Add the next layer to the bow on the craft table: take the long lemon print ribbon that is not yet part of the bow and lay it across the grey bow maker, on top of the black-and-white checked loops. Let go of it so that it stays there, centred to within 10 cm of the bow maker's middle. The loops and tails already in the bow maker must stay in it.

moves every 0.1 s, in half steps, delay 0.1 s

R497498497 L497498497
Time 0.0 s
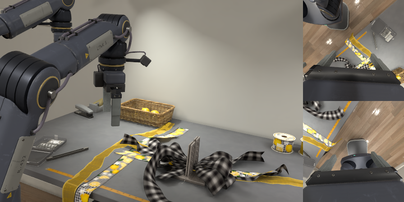C515 R477571458500600500530500405110e448534389 L428554521500600500470500595110e382529468

R497496497 L497500497
R498490499e500492500 Le499492494
R500484497e500482500 Le498484490
R498476496e500474497 Le497476488
R497470497e501470498 L500500497e496472486
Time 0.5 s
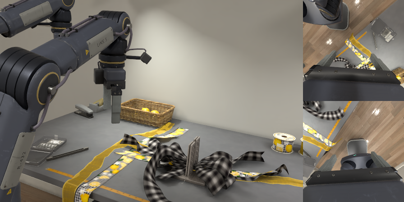C515 R477569458500600500530500405110e448532389 L428555521500600500470500595110e382527467

R498464499e500464500 Le497466485
R498462499e500462500 Le497464485
R497460497e498460499 Le497462485
R498460496e498460499 Le496462486
R498462496e501462498 Le496464489
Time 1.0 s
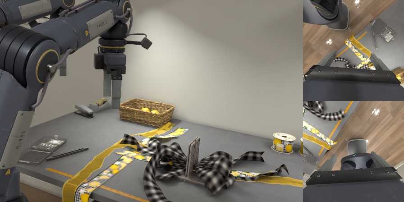C515 R477559458500600500530500405110e448523389 L429555521500600500470500595110e381518463

R498464499e501466498 Le498466490
R498470499e500470500 L497496497e498472493
R498476499e500476500 L497496497e499478494
R497484497e498484499 Le500484497
R498490496
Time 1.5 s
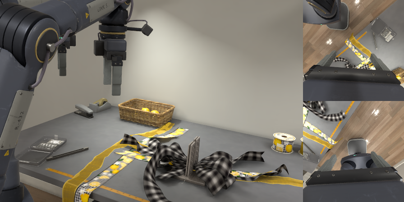C515 R477551458500600500530500405110e448514389 L428554521500600500470500595110e380509461

hold
hold
hold
hold
L511512512500494500478
L526528526499488502500
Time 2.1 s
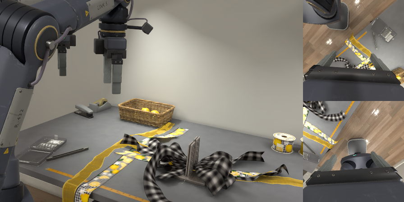C515 R477550458500600500530500405110e448513389 L429555522500600500470500595110e380508461

L540546540499482504500
L550556550500478503500
L553564555499476502500
L553568555499474502500
L553570555499474504500
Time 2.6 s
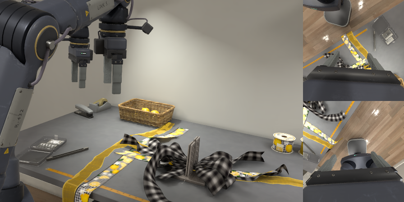C515 R477550458500600500530500405110e448513388 L441569534497600498452500588088e384509480

L553572555499476502500
L553574553499476502500
L552574550499476502500
L551576548499478502500
L551578548499478502500
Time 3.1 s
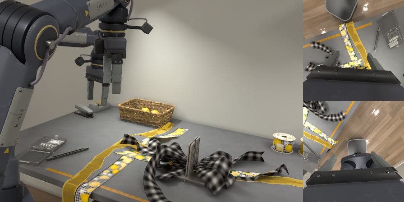C515 R477550458500600500530500405110e447513388 L455589549495600495434500575088e387522516

L548576546500478503500e548564572
L549580547499478502500
L546582548499478502500
L545582543499480502500
L543584542499482502500
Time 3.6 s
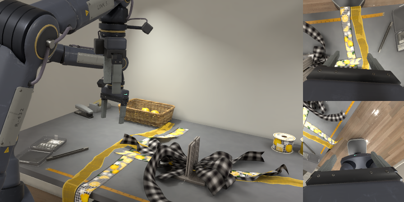C515 R477550458500600500530500405110e447513388 L468611563493599491420500560088e400540534

L541584541499482502500
L538582538499482502500e551576529
L535578536500484500500
L527562527500486500500
L517540517500492500500
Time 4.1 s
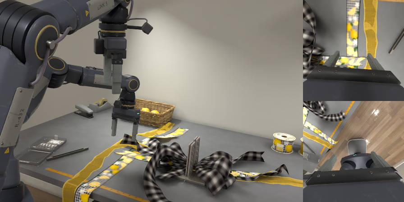C515 R477550458500600500530500405110e447513388 L479634573493599488411500546088e414559543

L508520509
hold
hold
hold
hold
hold
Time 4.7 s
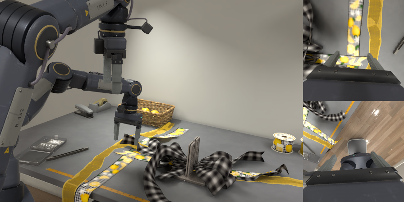C515 R477550458500600500530500405110e447513388 L481638575494599488410500544088e418564544

L498496496
hold
L498496496
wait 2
L500516500
L500536503
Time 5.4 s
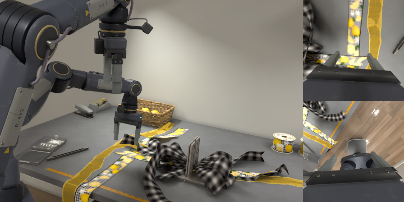C515 R477550458500600500530500405110e447513388 L481637575494599488410500544088e418563543

L502548504
L501550506
L502552504
L502550504
L502546504
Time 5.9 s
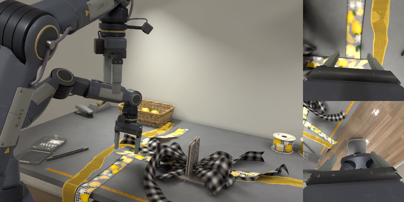C515 R477550458500600500530500405110e447513388 L481650577494599487410500544088e420570545

L502536504
L499522502
hold
hold
L498504499500498500500
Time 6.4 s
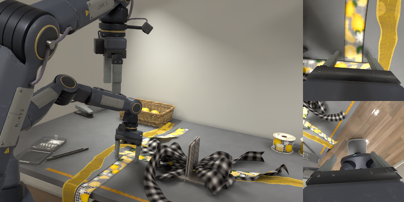C515 R477550458500600500530500405110e447513388 L482658578494599488410500544088e422576545

L500506497
L500508497
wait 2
L500506497
L500504497500500500460e499508502
L500502497500500500460e496508502
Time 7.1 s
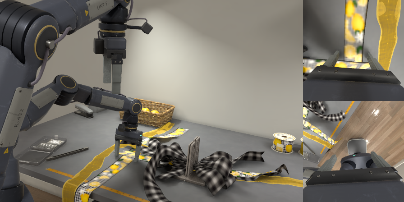C515 R477550458500600500530500405110e448513388 L482658578494599488410500544088e422576545

L500502497500500500460
hold
L498502496500500500460
L498502496500500500460
L501502496500500500490
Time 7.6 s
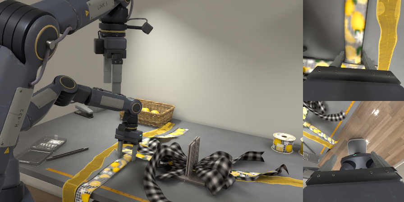C515 R477550458500600500530500405110e447513388 L482658578494599487410500543051e422576546

L501502496500500500490
L498502496500500500490
L497502497500500500490
L502502494500500500490
L501502496500500500490
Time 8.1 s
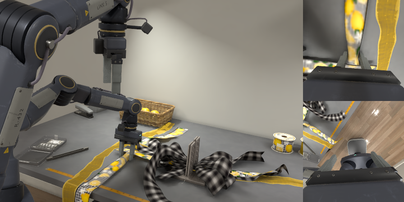C515 R477550458500600500530500405110e447513388 L481658578494599488410500543032e422576546

L497502497500500500491
L497502497500500500492
L497502497500500500492
L497502497
L497502497500500500495
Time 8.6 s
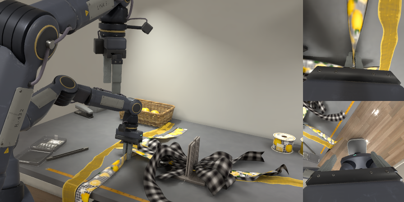C515 R477550458500600500530500405110e447513388 L482658578494599488410500543006e422576546

hold
hold
hold
L497500495
L491486482
